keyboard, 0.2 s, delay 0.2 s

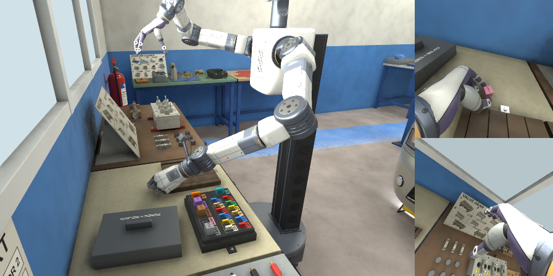R -241 91 1171, 0 100 0, -98 0 -19, 96, tips 15 -12 123, 21 106 124, 4 106 125, -13 107 122, -28 104 102. L -190 527 807, -48 70 53, 74 -1 67, 18, tips 15 -24 124, 15 -70 125, 6 -44 73, -10 -39 65, -21 -39 59. Base. Camera 1352, 0 39 92, 100 0 0

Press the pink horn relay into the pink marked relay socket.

L> r10 k1 q2 x1
